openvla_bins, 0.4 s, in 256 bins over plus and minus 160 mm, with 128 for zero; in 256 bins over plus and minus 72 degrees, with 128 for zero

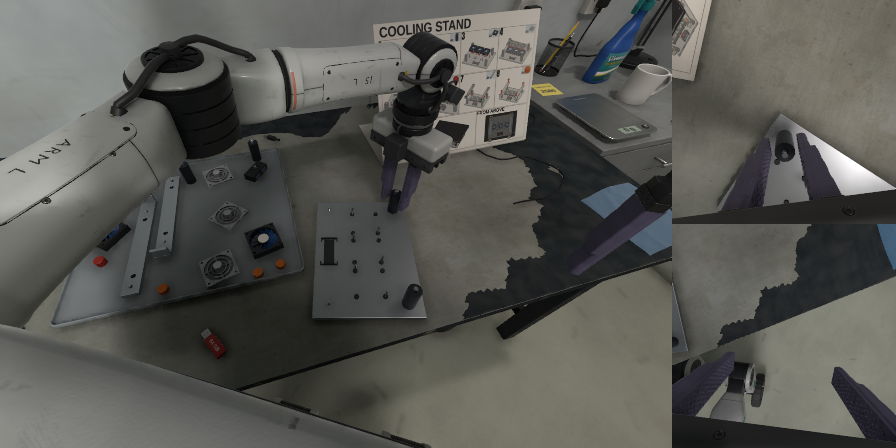R 366 60 337, 0 62 78, 97 20 -16, 128. L 121 -54 580, 0 63 78, 67 58 -46, 34. Base. Head 15 52. Camera 469, 0 -62 -78

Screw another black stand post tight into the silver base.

128 128 128 128 128 128 255 128 128 128 128 74 60 69 128 128 128 128 128
